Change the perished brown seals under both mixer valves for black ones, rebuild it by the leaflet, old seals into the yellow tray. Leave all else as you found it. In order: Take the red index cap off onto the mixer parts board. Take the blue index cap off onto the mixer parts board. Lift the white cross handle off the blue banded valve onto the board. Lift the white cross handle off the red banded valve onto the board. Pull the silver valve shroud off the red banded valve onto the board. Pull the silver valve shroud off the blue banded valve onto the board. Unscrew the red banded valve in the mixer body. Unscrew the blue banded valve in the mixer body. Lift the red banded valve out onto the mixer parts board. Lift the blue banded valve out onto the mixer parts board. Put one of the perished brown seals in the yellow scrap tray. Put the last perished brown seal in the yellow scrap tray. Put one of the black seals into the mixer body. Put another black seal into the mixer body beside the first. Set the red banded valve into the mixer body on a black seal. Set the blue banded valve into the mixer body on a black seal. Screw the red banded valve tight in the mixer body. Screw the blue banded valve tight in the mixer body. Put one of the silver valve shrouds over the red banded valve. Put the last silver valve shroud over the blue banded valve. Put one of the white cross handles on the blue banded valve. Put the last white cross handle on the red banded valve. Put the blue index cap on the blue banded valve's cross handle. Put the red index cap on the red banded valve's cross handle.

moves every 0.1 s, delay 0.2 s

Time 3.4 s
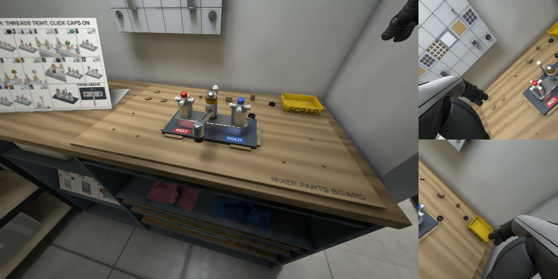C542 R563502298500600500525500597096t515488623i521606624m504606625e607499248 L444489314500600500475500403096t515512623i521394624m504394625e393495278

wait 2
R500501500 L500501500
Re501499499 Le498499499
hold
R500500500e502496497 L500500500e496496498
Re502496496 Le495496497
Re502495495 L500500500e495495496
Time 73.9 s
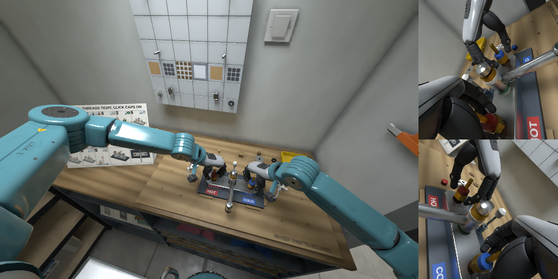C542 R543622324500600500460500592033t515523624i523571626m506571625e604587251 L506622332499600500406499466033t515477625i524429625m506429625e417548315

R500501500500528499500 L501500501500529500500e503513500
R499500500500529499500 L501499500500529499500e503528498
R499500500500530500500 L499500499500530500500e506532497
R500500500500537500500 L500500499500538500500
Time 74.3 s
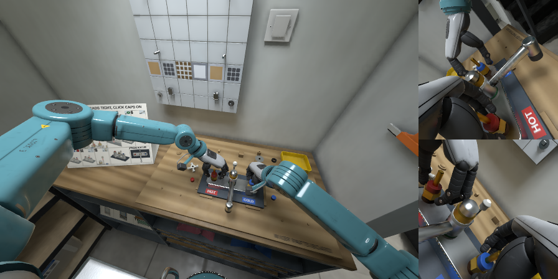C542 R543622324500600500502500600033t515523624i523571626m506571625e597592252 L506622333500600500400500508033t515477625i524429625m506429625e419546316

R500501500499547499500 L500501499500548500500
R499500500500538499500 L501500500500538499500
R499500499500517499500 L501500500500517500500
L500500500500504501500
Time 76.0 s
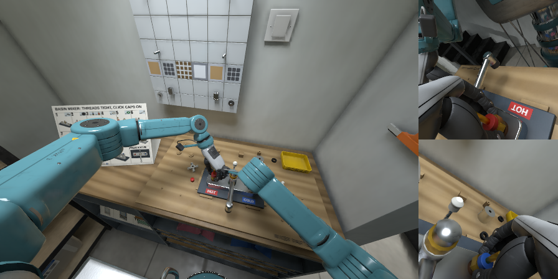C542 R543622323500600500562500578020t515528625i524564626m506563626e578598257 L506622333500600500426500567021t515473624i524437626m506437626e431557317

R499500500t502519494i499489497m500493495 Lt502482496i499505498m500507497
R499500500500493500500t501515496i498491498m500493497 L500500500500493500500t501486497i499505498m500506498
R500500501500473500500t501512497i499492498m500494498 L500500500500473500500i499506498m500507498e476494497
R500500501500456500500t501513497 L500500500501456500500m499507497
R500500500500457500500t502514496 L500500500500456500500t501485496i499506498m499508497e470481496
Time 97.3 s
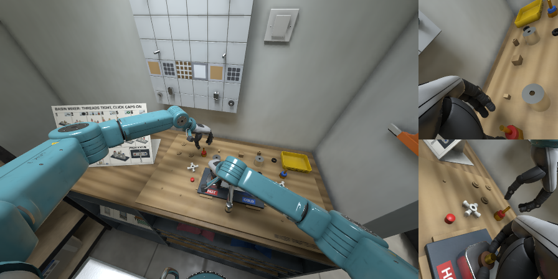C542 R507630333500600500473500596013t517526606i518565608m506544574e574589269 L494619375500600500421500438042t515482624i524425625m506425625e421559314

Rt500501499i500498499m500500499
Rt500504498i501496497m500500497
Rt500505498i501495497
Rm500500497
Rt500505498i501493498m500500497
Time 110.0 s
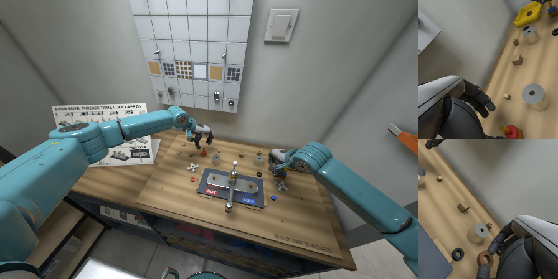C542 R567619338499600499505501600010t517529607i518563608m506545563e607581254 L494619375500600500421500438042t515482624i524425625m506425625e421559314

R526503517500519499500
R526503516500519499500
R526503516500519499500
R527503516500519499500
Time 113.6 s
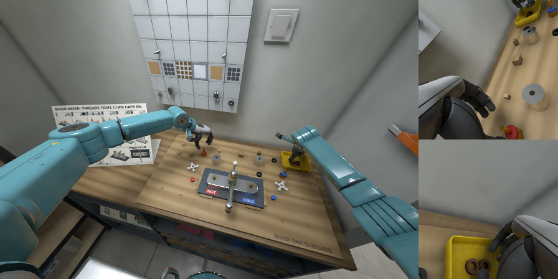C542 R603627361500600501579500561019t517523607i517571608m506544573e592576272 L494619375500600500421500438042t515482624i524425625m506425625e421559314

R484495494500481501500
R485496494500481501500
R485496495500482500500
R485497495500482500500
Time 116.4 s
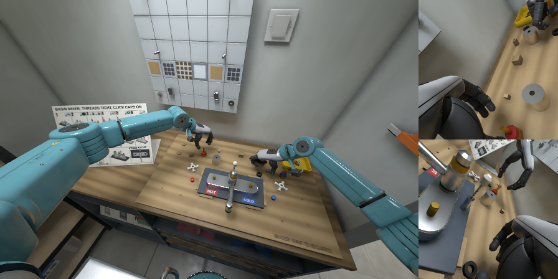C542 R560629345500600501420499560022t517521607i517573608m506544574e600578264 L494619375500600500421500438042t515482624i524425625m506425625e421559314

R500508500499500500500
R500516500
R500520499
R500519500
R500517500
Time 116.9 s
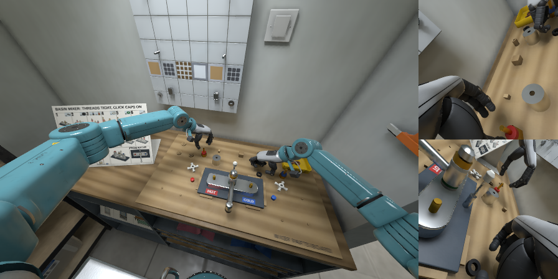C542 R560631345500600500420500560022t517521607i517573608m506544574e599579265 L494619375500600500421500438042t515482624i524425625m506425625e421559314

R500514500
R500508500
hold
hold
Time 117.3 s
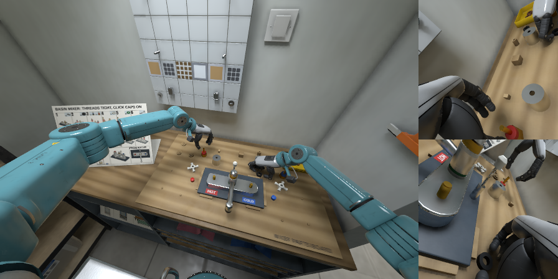C542 R560640345500600500420500561022t517521607i517573608m506544574e597581264 L494619375500600500421500438042t515482624i524425625m506425625e421559314

Rt500503500i500497500
Rt500505500i500495500
Ri500495500
Ri501495500
Rt501502500i501495500
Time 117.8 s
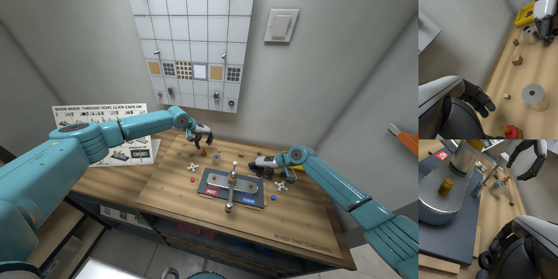C542 R560640345500600500420500561019t517523607i517570608m506544574e597582264 L494619375500600500421500438042t515482624i524425625m506425625e421559314

Ri501495500
Rt500502500i500495500
Rt500503500i500495500
Rt500500499i500499499
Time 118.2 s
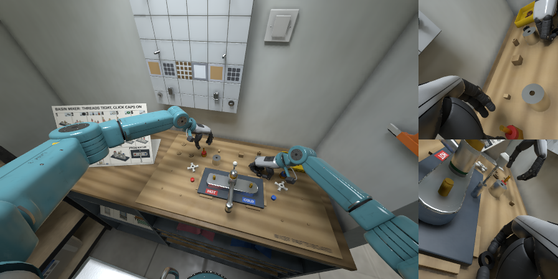C542 R560640345500600500420500561012t517526607i518564608m506544574e597582264 L494619375500600500421500438042t515482624i524425625m506425625e421559314

Rt500501498i500498498m500500499
Rt500504498i501496497m500500497
Rt500505498i501495497
Ri501495498m500500497
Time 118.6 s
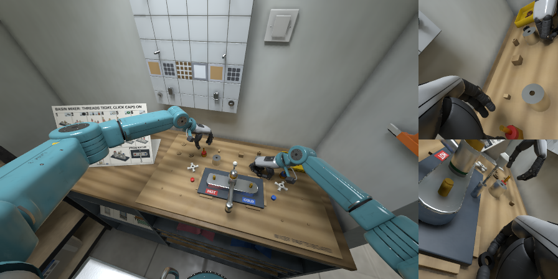C542 R560640345500600500420500561011t517527606i518562608m506544574e597582264 L494619375500600500421500438042t515482624i524425625m506425625e421559314

R500499500t500504499i501493498m500500497
R500494500m500500497
R500487500m500500497
R500483500t500504498i501493496m500500497
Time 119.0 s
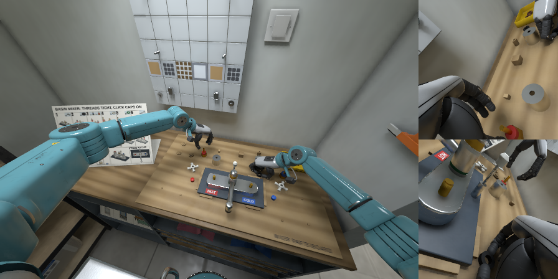C542 R560640345500600500420500561009t518529606i518563608m506544570e597582264 L494619375500600500421500438042t515482624i524425625m506425625e421559314

R498480500
R487474497500504500500m500500497
R473467494500509500500e509492499
R465463492500512500500i501493497m500500497
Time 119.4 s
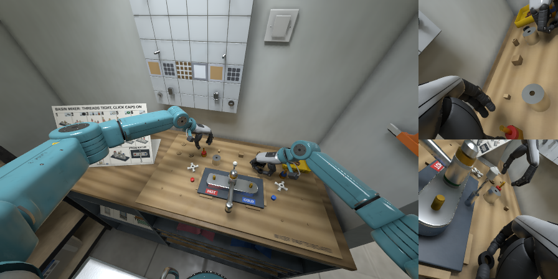C542 R559632345500600500421500561009t518529607i518563608m506544566e599580264 L494619375500600500421500438042t515482624i524425625m506425625e421559314

R463460492500513500500
R462460491499514501500
R460463491499514501500m500501499
R454474490499516500500
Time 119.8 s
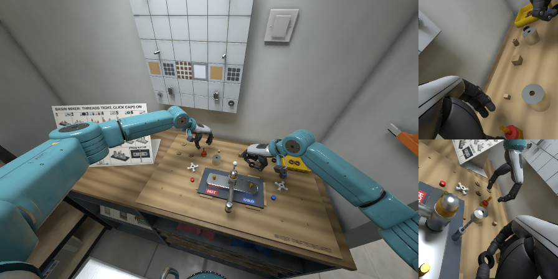C542 R544616342500600500433500574009t518529607i518563608m506544563e601576265 L494619375500600500421500438042t515482624i524425625m506425625e421559314

R448486488500518500500
R446498488500519500500
R449508488500518500500
R457523490500515500500
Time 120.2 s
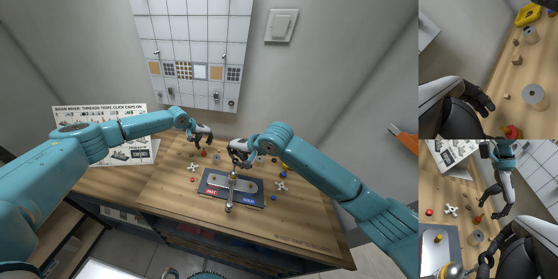C542 R527606338500600500450500587010t518529607i518563608m506545563e593576271 L494619375500600500421500438042t515482624i524425625m506425625e421559314

R467536493500511500500
R482537495500506500500
R494529498
R500516499
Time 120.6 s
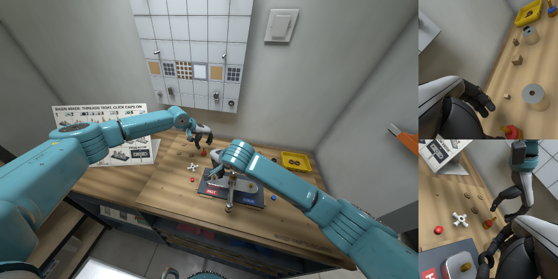C542 R507617333500600499471501596010t518529607i518563608m506545563e577583274 L494619375500600500421500438042t515482624i524425625m506425625e421559314

R501506500
R500501500
hold
hold
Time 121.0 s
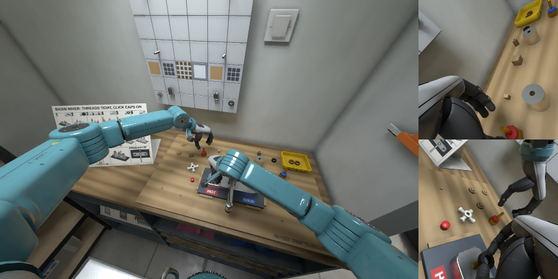C542 R507623333500600500472500596010t518529607i518563608m506545563e575586271 L494619375500600500421500438042t515482624i524425625m506425625e421559314

hold
R500500501
R500502501
R500503500
R500504500
R500504500t498503498
R500505500e502500500
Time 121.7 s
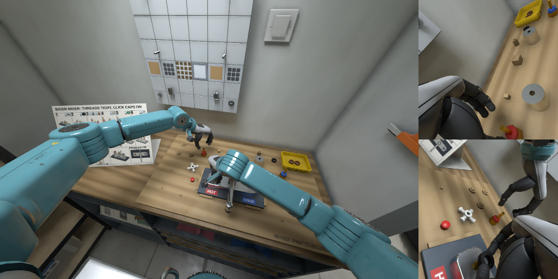C542 R507624333500600500472500596010t518529607i518563608m506545563e575586271 L494619375500600500421500438042t515482624i524425625m506425625e421559314

R500504500e502500500
Re501500500
R500501500
hold
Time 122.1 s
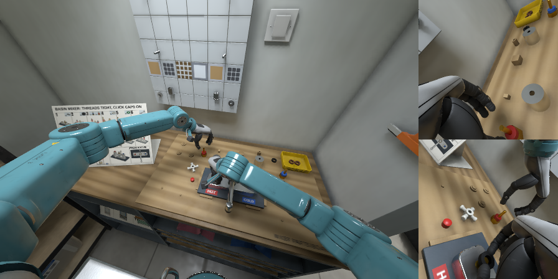C542 R507626333500600500472500596010t517529607i518563609m506545563e575587271 L494619375500600500421500438042t515482624i524425625m506425625e421559314

hold
R500504500
R500508500
R500510500
R500509500
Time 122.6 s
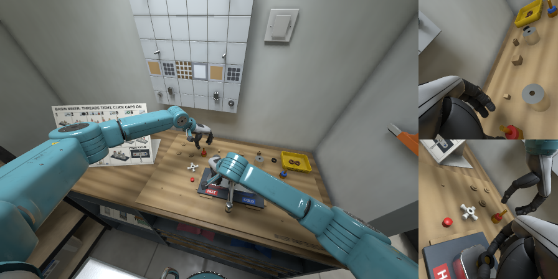C542 R507627333500600500472501596010t517529607i518563609m506545563e575587271 L494619375500600500421500438042t515482624i524425625m506425625e421559314

hold
R500502500t500502499i501494497
Rt500501499i500498499
Rt500499500i500501500
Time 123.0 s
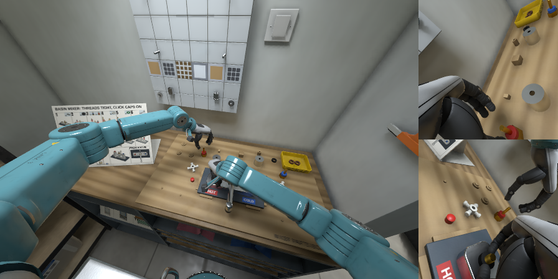C542 R507630333500600500472500596010t517529607i518563609m506545563e575588270 L494619375500600500421500438042t515482624i524425625m506425625e421559314

Rt500498500
Rt500497500i500502500
Ri500503500
R500498500t499494500i499507500m500500502
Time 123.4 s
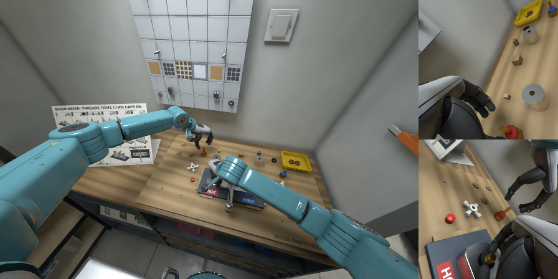C542 R507630333500600500472500596012t517528607i517564609m506545563e575588270 L494619375500600500421500438042t515482624i524425625m506425625e421559314

R500487500t499494500i499510499m500499506
R500475500i499507499m500498507
R500468500i500503499m500499507
R502465501m500500506e504485511
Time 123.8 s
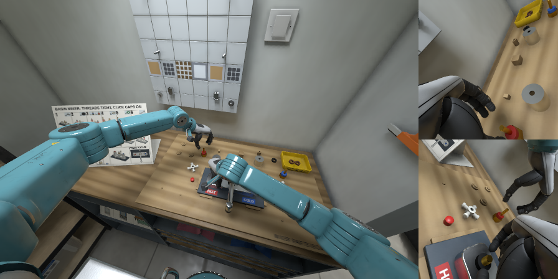C542 R507626333500600500472500596021t516522607i517572608m506544566e575588270 L494619375500600500421500438042t515482624i524425625m506425625e421559314

R512464506500502500500i500499500
R525466511500504500500
R535476514500505500500m500500501
R542486517500505500500m500500501
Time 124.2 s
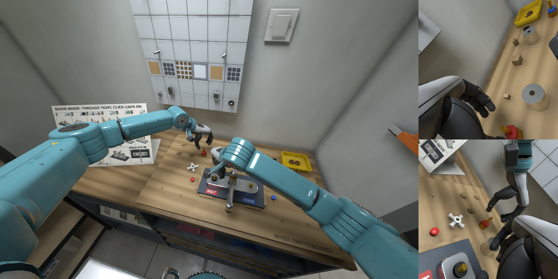C542 R509613334500600500473500596023t516521607i517574608m506543573e577582274 L494619375500600500421500438042t515482624i524425625m506425625e421559314

R545497519499506500500
R546504520500506500500
R545512519500506500500
R544516518500506500500
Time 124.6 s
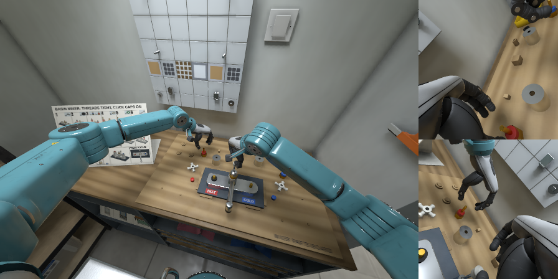C542 R528607342500600499482500598023t516521607i517573608m506543574e586578273 L494619375500600500421500438042t515482624i524425625m506425625e421559314

R544518518500506500500
R544519518500506500500e514498492
R544519518501506500500e512497494
R544518518501507499500
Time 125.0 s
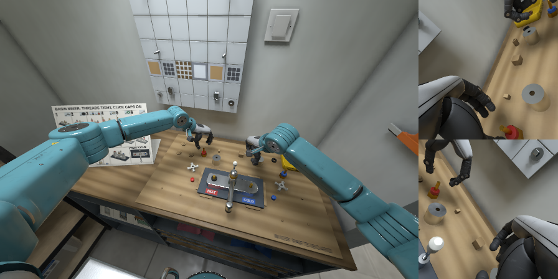C542 R547613350499600499491501600023t516521607i517573608m506543574e593578269 L494619375500600500421500438042t515482624i524425625m506425625e421559314

R543518518500506500500
R543518518500506500500
R544518518501506500500
R542517517501506500500
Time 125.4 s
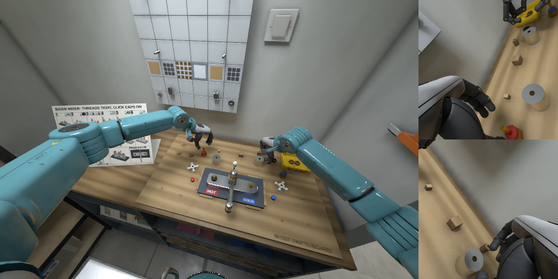C542 R566622358499600499500501600023t516521607i517573608m506543574e597577268 L494619375500600500421500438042t515482624i524425625m506425625e421559314

R535514515500505499500
R525510511500504499500
R513505506
R504502502
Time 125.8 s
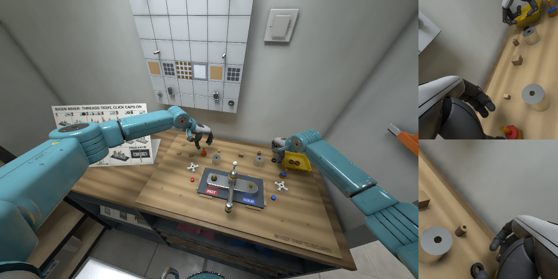C542 R582628364500600499508501600023t516521607i517573608m506543574e596576269 L494619375500600500421500438042t515482624i524425625m506425625e421559314

hold
R500500500
R500501500
R501508500
R500515500
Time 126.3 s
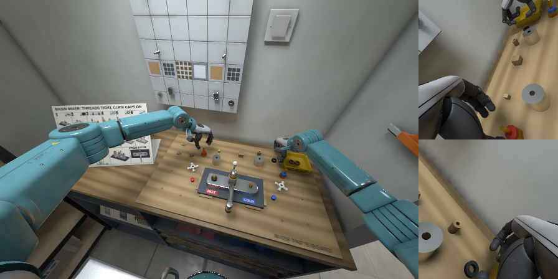C542 R585629365500600499509501600023t516521607i517573608m506543574e595575270 L494619375500600500421500438042t515482624i524425625m506425625e421559314

R500519500
R501519500501500500500
R500517500
R500513500
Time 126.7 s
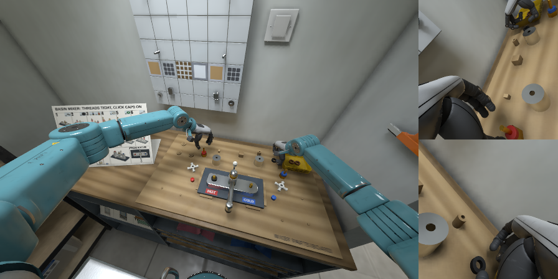C542 R585635365500600499509501600023t516521607i517573608m506543574e593577270 L494619375500600500421500438042t515482624i524425625m506425625e421559314

R500507500
R500503500
hold
Rt500503500i500497500
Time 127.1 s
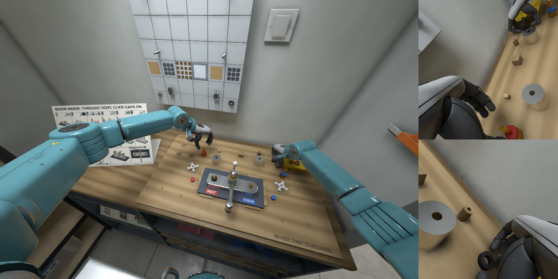C542 R585640365500600500509500600023t516521607i517573608m506543574e591578270 L494619375500600500421500438042t515482624i524425625m506425625e421559314

Rt501505500i501495500
Rt501505500
Ri501495500
Ri500495500
Rt500501500i500495500
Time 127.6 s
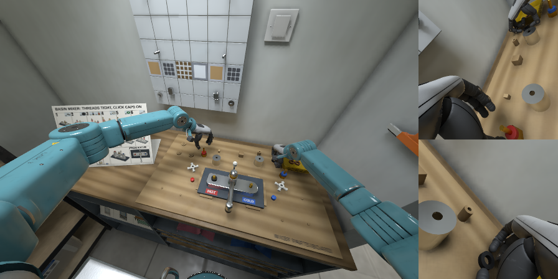C542 R585640365500600500509500600017t517524607i517569608m506543574e591578270 L494619375500600500421500438042t515482624i524425625m506425625e421559314

Rt500502500i500495500
Rt500503500i500495500
Rt500500499i500499499
Rt500502498i500498498m500500499
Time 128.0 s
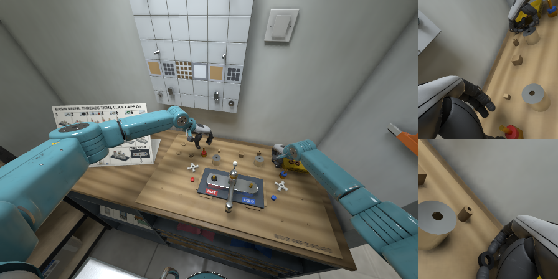C542 R585640365500600500509500600013t517526607i518564608m506543574e591578270 L494619375500600500421500438042t515482624i524425625m506425625e421559314

Rt500504498i501496497m500500497
Rt501505498i501495498
Rt501505499i501494498m500500497
R500498500m500500497
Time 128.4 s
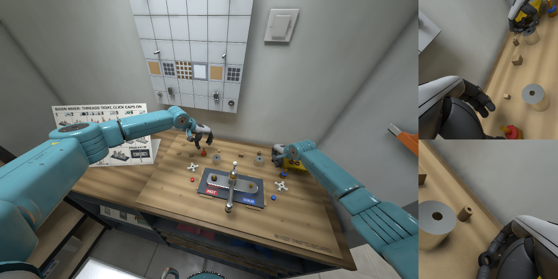C542 R585640365500600500509500600011t517527606i518563607m506543574e591578270 L494619375500600500421500438042t515482624i524425625m506425625e421559314

R500492500m500500497
R500485500t499504498m500500497
R500481500
R498480498500499500500i501493497m500500497
